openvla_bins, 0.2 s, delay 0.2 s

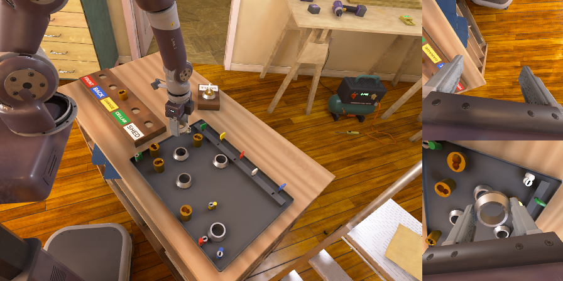R -107 -50 858, -7 66 75, 36 -69 63, 57. L -632 -218 728, -8 65 76, -99 4 -13, 94. Base. Camera 1555, 7 -65 -76

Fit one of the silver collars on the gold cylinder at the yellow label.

100 107 144 130 123 121 123 128 128 128 128 128 128 255 128 128 128
